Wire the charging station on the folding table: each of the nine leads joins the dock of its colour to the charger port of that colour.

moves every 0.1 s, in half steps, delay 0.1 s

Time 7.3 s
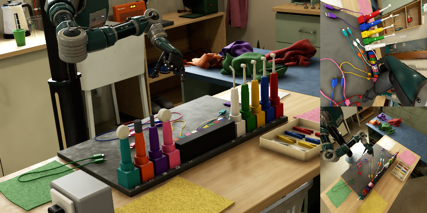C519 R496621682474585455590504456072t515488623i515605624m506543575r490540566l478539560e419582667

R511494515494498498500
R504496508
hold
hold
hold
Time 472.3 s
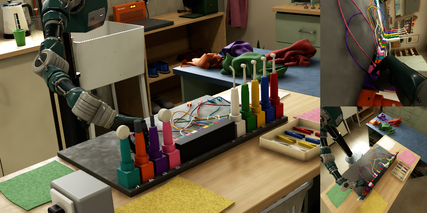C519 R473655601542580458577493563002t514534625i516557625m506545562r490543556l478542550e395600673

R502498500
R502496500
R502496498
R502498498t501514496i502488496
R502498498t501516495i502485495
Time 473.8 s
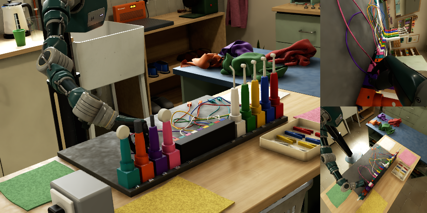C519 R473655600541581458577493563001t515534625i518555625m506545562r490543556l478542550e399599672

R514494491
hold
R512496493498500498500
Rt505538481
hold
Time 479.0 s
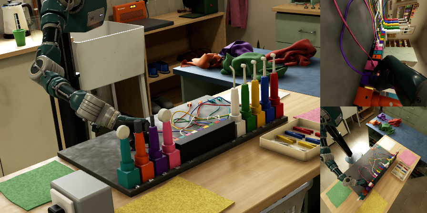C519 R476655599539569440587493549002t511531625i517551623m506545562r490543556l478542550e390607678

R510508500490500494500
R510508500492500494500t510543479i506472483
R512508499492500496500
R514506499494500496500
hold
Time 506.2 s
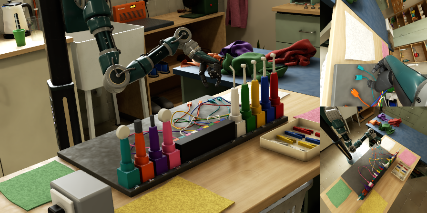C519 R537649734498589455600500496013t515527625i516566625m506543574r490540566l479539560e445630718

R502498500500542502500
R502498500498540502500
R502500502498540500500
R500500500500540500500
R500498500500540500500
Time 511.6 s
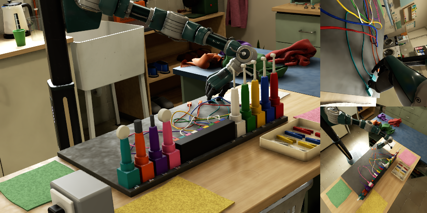C519 R539663729477589539411497454012t513528624i516566625m506543574r490540566l479539560e504590761

R496496506500492502500t503501501i500498500
R496494506500492502500t502503501i500495500
Rt500503500
Rt499505500i500495500
Rt499505500i500495500
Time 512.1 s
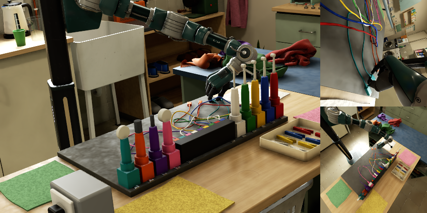C519 R539662730474589538413496450007t516530624i516562626m506543574r490540566l479539560e504591762

Ri501495500
R496498500t501507497i501491497m500500499r500500499l500500499
Rt502517494i503482493m500500497r500500497l501500498
Rt503527489i504475488l501500497
Rm500500497r500500497
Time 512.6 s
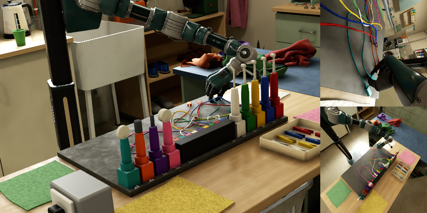C519 R539662729474589538414496450004t515532624i516558625m506543572r490540564l479539558e504591762

Rt503527489i504475488m500500497r500500497l501500497
Rm500500497r500500497
Rt505527489m500500497r500500497l500500498
Rt506527490m500500497r500501497l500500498
hold
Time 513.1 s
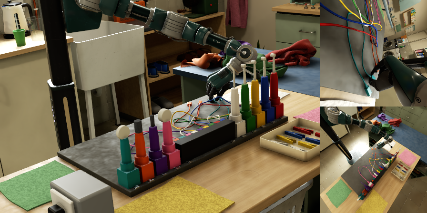C519 R539662729474589538414496450003t513533624i516558625m506543568r490540560l479539555e504591762

Rt506527489i504476489m500500497r500501498l500501498
hold
R494498502
Rm500501498r500501499l500501499
hold
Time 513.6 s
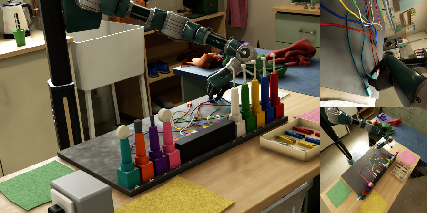C519 R539662729474589538414496450003t514533624i517558625m506544564r490541557l479540552e504591762

hold
Rt503515495i502486495
Rt500501500i500499500m500499501
Rt500499500i500501500
Rt500499500i500501500
Rt500499499i500502499
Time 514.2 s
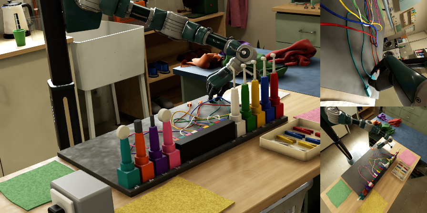C519 R538662729474589537414496450006t514531625i516560626m506544564r490541557l478541552e504591763

Rt500498500
Rt500496500i499504500
Rt500497500
Rt500499500m500501504r500500503l500499504
R494498504t501501500m500500504r500499504l500499503
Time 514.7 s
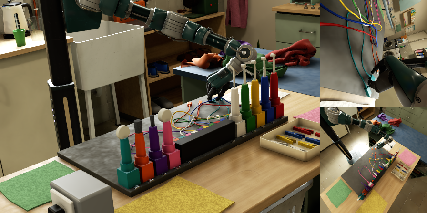C519 R538662729474589538414496450011t514527624i516564625m506544564r490541557l478541552e504591763

Rt501506500i500495500m500500510r500499509l501499507
R494498504i500495500
Rt500505500i500494500
Rt500499500
Rt501508498i502491497m500500499r500500499
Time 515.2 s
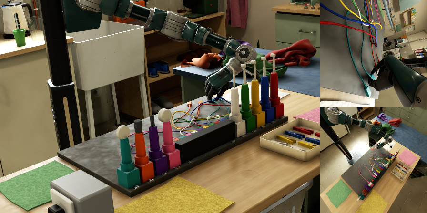C519 R538662730474589538414496450006t515531625i516561626m506544574r490540566l479539559e504591764

Rt502519493i503482492m500500497r500500497l500500498
Rt503528489i504475488
Ri504477489m500500497r500500497l501500497
Ri504476489m500500497r500500497
Rt504525490m500500497l501500498
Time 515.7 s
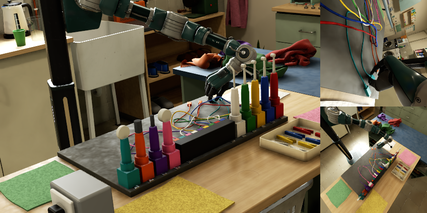C519 R538662730474589538414496450003t514533624i518559625m506544571r491540563l479539557e504591764

Rm500500497r499500497l500500498
hold
Rt505526490m500500497r500500497l500500498
R496494502
R496476502m500500497r500501498l500501498
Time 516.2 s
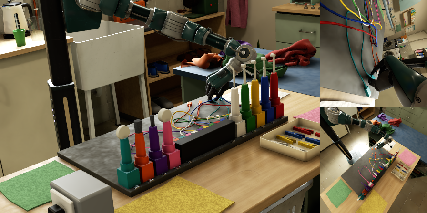C519 R538663730474589538414496450003t514533624i516558625m507544567r490540559l479540554e504591763

R492454500500498498500e507478528
R474442489498488498500m500501497r499501499e500480556
R455444478498476496500r500501499l500501499
R437456467496466496500
R432470461496460494500
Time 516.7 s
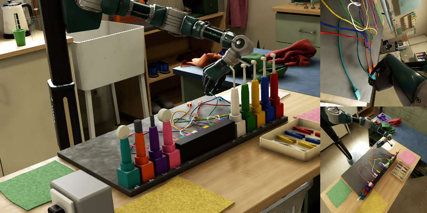C519 R534653727473590535418497443004t515533624i516558625m507545563r490541557l479541552e503588775

R428480459494458496500t505526489r500501499l500501499
R428482457494458496500
R428480457496460494500e456536548
R426480459496460494500e446552538
R426482459496460494500e439566523
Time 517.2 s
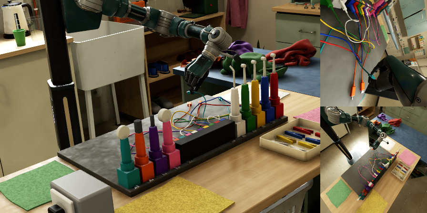C519 R517647717469592522441499419004t516533624i516559625m507545563r490542556l478542551e493594792

R426484457498458494500e434576509
R426486449498458496500e432584491
R424490443498460498500e425592471
R423494439500460498500e418596450
R421496434500460498500e411596432
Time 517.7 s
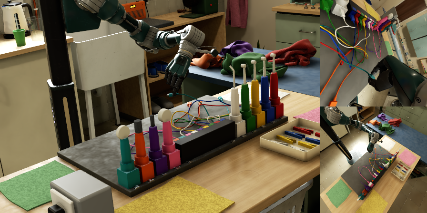C519 R499644704467594509473500404004t516533624i516559625m507545563r490542556l478542551e477613793

R419496432500460500500e401592420
R419496432500460500500e392584407
R419496432500458500500e380572397
R421498432500458498500e367560390
R421498432500460498500e355540388
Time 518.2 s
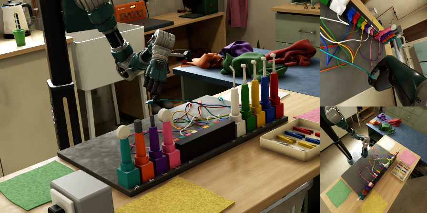C519 R479643687466594497508500400004t516533624i516559625m507545563r490542556l478542551e451635772

R419496432500460498500e345520387
R423496435500460500500t502525490r499501500e350500403
R427498437500460500500e377490431
R448498446500460498500
R472500457498460498500
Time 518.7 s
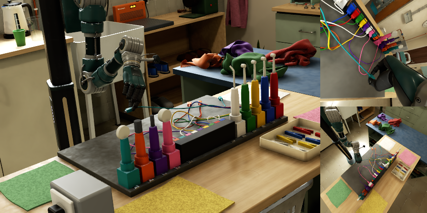C519 R460642669468594485543500410004t516533624i516559625m507545563r490543556l478542551e415639748

R497500466498460500500
R511502472498460500500
R521504477496458500500
R523504479496458500500
R523504481496460500500
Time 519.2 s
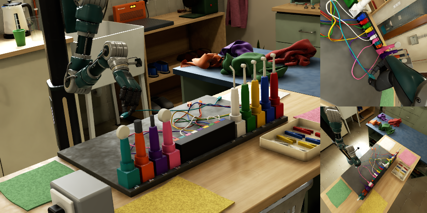C519 R459643660476594474571499430004t516533624i516559625m507545563r490543556l478542551e402636740

R523502479498460498500
R521504479498460498500
R521502477498460498500
R523502479496460500500
R523502479496458500500
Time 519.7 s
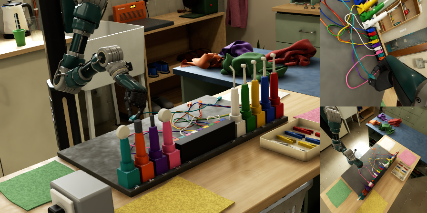C519 R465644653487593465591497459004t516533624i516559625m507545563r490543556l478542551e395631731

R523504479498458498500
R523502477498460498500
R523502477498460498500e498476454
R523502477498458498500e502476454
R521504477498458498500
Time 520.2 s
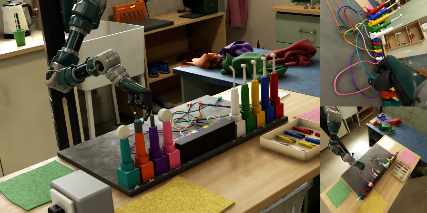C519 R471645647501592461600496493004t516533624i516559625m507545563r490543556l478542551e391624719

R523502477498460498500
R523502477498460498500
R523502475498460498500
R521502475498460498500
R523502475498460498500
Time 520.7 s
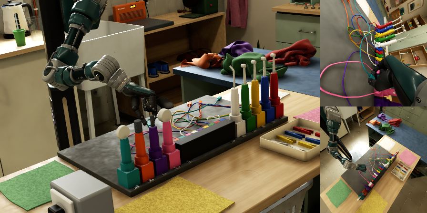C519 R477646640516591463596495528004t516533624i516559625m507545563r490543556l478542551e393617708

R523504475498458498500
R525506473498460498500
R531518467500464498500
R536532464500472498500
R534540465500484500500
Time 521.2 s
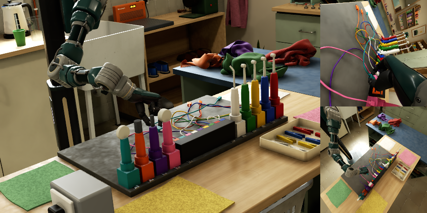C519 R484647633530590470580493559004t516533624i516559625m507545563r490543556l478542551e403611695

R525536473498494500500
R515520487
hold
R500498502
hold
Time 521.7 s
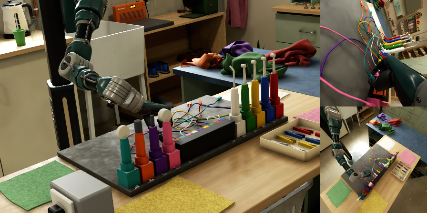C519 R490654627533590472576493565004t516533624i516559625m507545563r490543556l478542551e413609690

hold
hold
hold
R504500504
R506500504
hold
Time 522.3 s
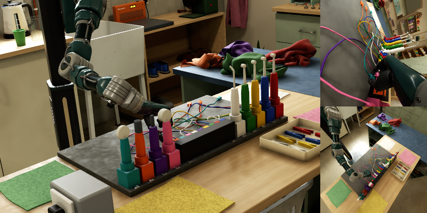C519 R490655627533590472576493565004t516533624i516559625m507545563r490543556l478542551e413609690

hold
hold
hold
hold
R504500500498494502500t502526489
R508500496496490504500
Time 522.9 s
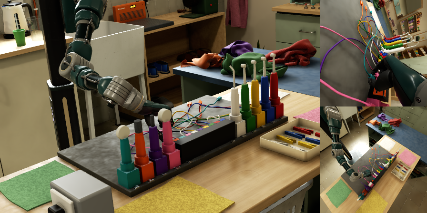C519 R490655627533590472576493565004t516533624i516559625m507545563r490543556l478542551e413609690

R514498491494488506500
R517498489494488506500
R517498489496492504500
R515500489498496502500
R508498494
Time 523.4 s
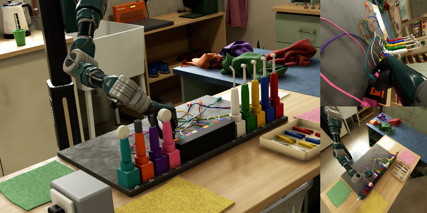C519 R493655624532590471570498571004t515533624i516559625m507545563r490543556l478542551e419605686

hold
hold
hold
hold
hold
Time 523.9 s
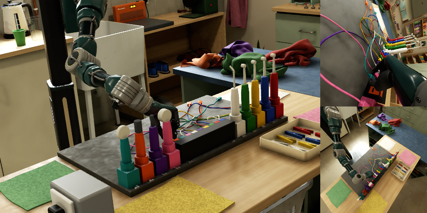C519 R494655623532590471570499572004t515533624i516559625m507545563r490543556l478542551e420604686

hold
R504500498
R506500494
R508498492
R506498496
R502496498
R500498498
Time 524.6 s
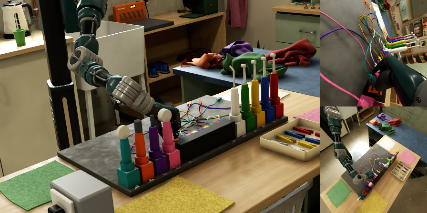C519 R496655621532590471570498572004t515533624i516559625m507545563r490543556l478542551e423603685

R504498500
R508500502
R506500502
R502500498
R502500496
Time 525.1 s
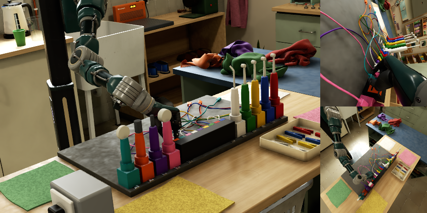C519 R496655621532590471570499572004t516533624i516559625m507545563r490543556l478542551e424603684

R506498496
R510498494
R510498492498500500500
R510498490
R513500489
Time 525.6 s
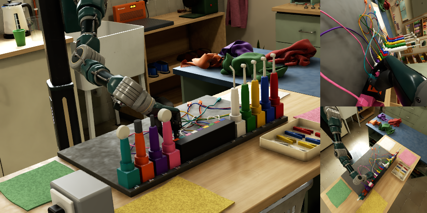C519 R496655620532590471570498572003t516533624i516559625m507545563r490543556l478542551e425601684

hold
hold
hold
Ri505474488
hold
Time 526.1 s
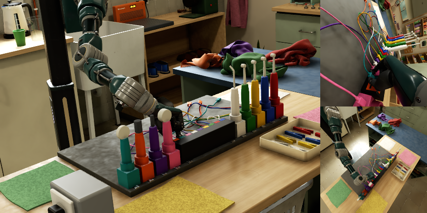C519 R498655619531590471569499572002t517535623i516560625m507545563r490543556l478542551e428600683

hold
R502498498
R504500494t500529487i506469485
R506500492t500530486i506468483
R508500492
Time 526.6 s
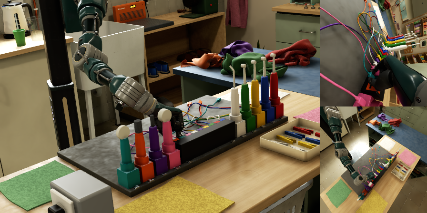C519 R498655619532590471569499572002t517535623i516560625m507545563r490543556l478542551e428600683

R508500492i506467483
R506500492498500500500
hold
hold
hold
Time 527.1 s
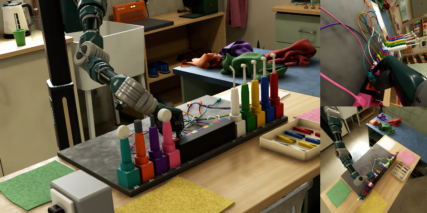C519 R498655619532591472569498572002t517536623i516560625m507545563r490543556l478542551e430599682

R502500498
R498500504t499522491i504474489
R498500502t499508497i501491497
R498498500t501500500i500501500
Rt501499500
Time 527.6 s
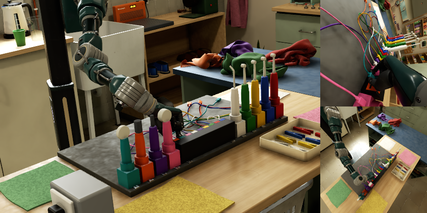C519 R498655619532590471569499572003t517535623i516561626m507545563r490543556l478542551e428600683

R498500500t500498500i500501500
Rt500497500i500501500
Rt500498500
Ri500500499
R498490506
